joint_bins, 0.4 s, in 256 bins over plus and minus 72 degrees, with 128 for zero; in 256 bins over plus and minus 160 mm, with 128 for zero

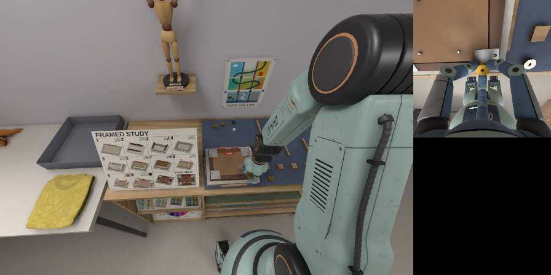R joints 4 27 136 3 12 117, 325 -20 57, 0 1 -100, -56 -83 0, 21, tips 0 -17 147, 18 7 146, -15 10 147. Torso joints 312. Base. Camera 43 205 737, 60 -4 -80, -7 -100 0

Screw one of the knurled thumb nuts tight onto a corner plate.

128 128 128 128 128 128 62 128 122 128 132 132 128 123 131 128 128 128 128 128
